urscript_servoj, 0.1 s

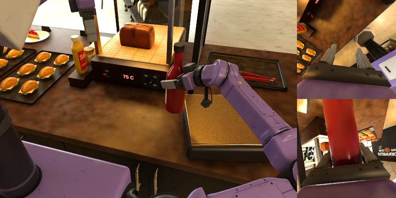R joints 87 63 102 101 106 52 133, 594 -155 261, 43 76 -49, -87 49 0, 77. L joints 129 15 79 50 2 -149 -135, 551 122 422, 0 0 -100, -81 -58 0, 62. Torso joints 774. Camera -86 -266 728, 74 22 -63, 28 -96 -1
servoj([1.5259, 1.1060, 1.7750, 1.7709, 1.8425, 0.9047, 2.3270]) # right
rq_move(45) # right
servoj([2.2540, 0.2532, 1.3731, 0.8790, 0.0279, -2.5950, -2.3589]) # left
rq_move(87) # left
set_torso([0.774])

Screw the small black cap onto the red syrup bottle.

servoj([1.5248, 1.2101, 1.7825, 1.7056, 1.8793, 0.9424, 2.2520]) # right
rq_move(72) # right
servoj([2.2573, 0.2625, 1.3721, 0.8923, 0.0276, -2.5933, -2.3569]) # left
